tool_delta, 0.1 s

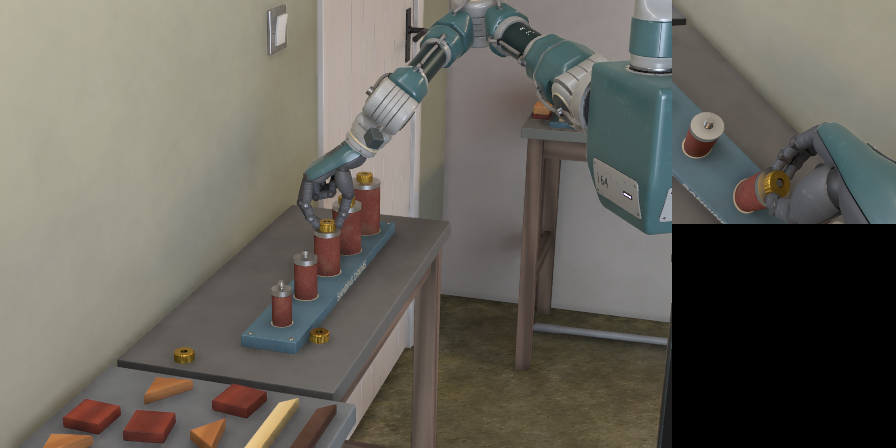R -17 637 1792, 0 100 0, -99 0 11, 21, tips 15 28 124, 24 64 125, 6 64 125, -10 40 62, -21 39 56. Base. Camera 752, 0 34 94, 100 0 0

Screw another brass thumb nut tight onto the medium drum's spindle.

R499501500500500527485t503530488i498486495m499485493r500500497l501501498 B500500500
